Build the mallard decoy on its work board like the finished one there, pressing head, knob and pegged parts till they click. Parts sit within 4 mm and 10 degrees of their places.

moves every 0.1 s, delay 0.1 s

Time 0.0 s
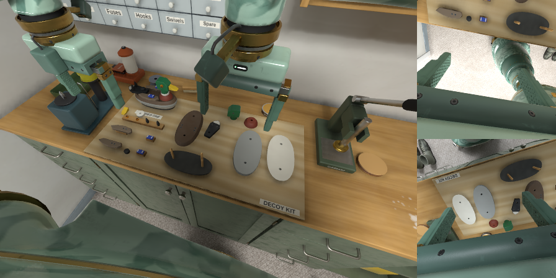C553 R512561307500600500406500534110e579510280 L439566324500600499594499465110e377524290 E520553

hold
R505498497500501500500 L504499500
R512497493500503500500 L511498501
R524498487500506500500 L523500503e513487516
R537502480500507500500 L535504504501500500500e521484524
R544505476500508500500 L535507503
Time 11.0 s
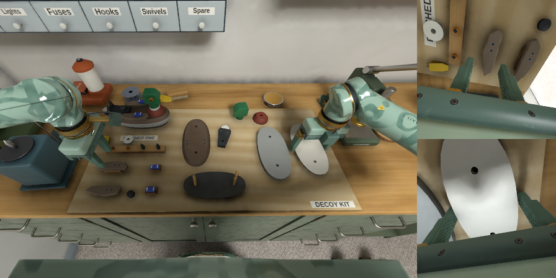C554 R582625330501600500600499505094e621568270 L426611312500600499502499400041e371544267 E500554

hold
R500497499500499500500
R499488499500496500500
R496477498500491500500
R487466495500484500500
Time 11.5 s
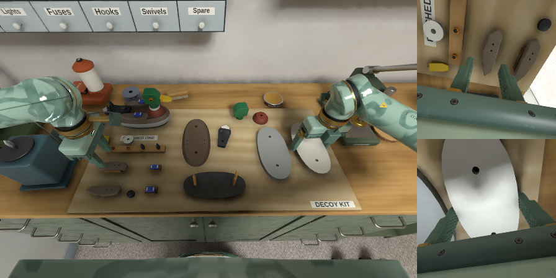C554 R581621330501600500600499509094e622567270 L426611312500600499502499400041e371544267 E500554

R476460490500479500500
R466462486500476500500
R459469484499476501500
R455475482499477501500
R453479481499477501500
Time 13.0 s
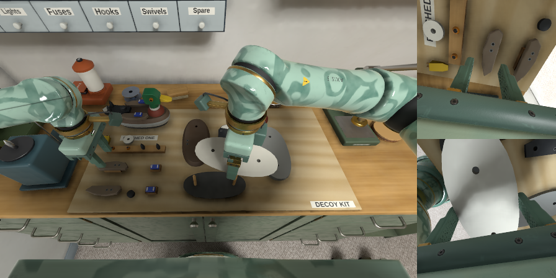C554 R513594302501600500521500598094e587552303 L426611312499600499502499400041e371544267 E500554

R472510488500483501500
R488512495500491501500
R498508499
R501503500500499501500
hold
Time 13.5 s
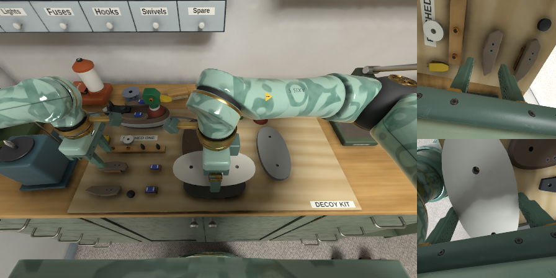C554 R503599298500600500499500600094e574553306 L426611312500600499502499400041e371544267 E500554

hold
R501501499
R503502499500501499500
R503504499
R501507499
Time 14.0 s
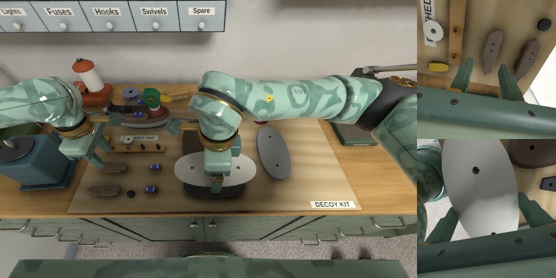C554 R504600298501600500499500600094e575554306 L426611312500600499502499400041e371544267 E500554

R500514499
R500518500
R500516500
R500513499
R500517499
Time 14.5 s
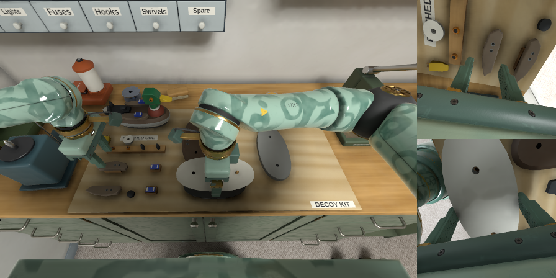C554 R504607298501600500500500600094e576558305 L426611312500600499502499400041e371544267 E500554

R500524499e501509497
R500528499e501510496
R500527499
R500519499
R500511499e500503499
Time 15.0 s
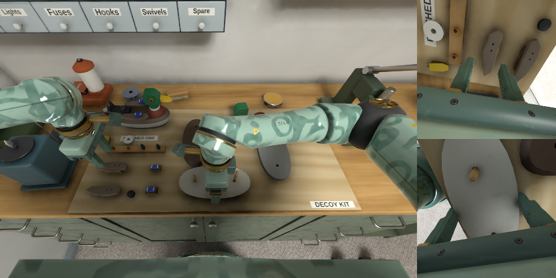C554 R504621298501600500499500600094e576563303 L426612312500600499502499400041e371544267 E500554

Re500499501
R500501499
hold
hold
R500499500500500500500
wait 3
R500500499500500500511
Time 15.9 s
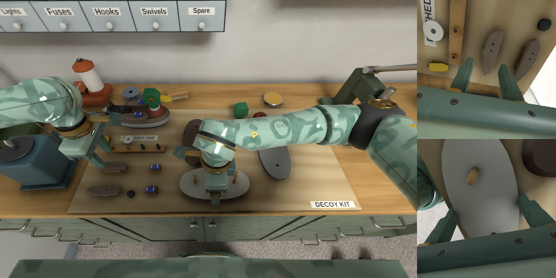C554 R504622298501600501499499600094e576564303 L426611312500600499502499400041e371544267 E500554

hold
hold
hold
R500496500
R500488500
R499483501500503500500
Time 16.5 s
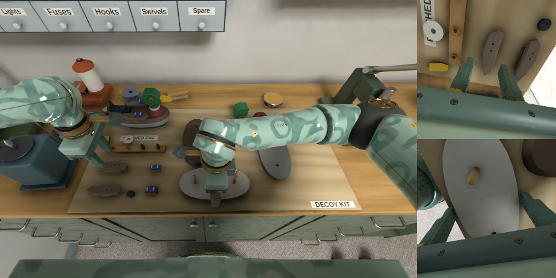C554 R504621298501600501499499600105e576563303 L426611312500600499502499400041e371544267 E500554

R495484504500510500500
R497486509500518500505
R510487518500527500500
R526489526500532500500
R537492528500534500500
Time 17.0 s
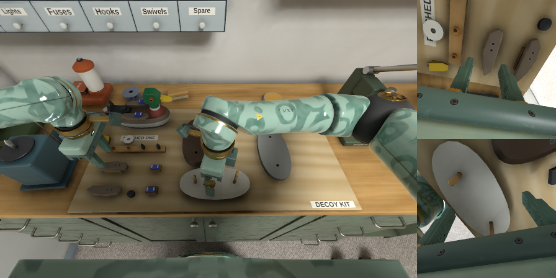C554 R506613303501600500531499595110e577560304 L426612312500600499502499400041e371544267 E500554

R542494528500535500500
R544496527501535500500e537503484
R546498526501534500500e535505481
R547500524500534500500
R548502522500535500500
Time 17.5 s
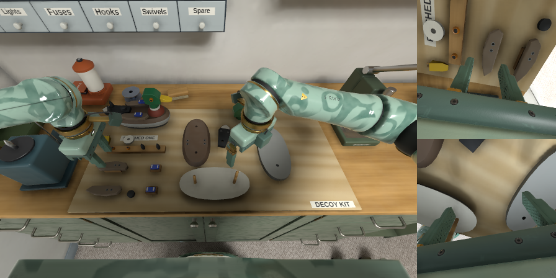C554 R529611318500600500582500558110e596561297 L426612312500600499502499400041e371544267 E500554

R548504519500535500500
R543505516501532499500
R534506510501525499500
R522506504500517500500
R510503501500508500500
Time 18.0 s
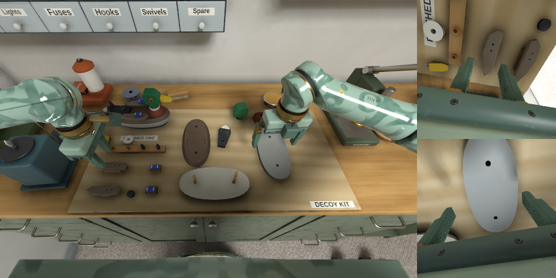C554 R551613327500600500600500505110e609563287 L426612312500600499502499400041e371544267 E500554

hold
hold
hold
R500500499500500500500
R500504499
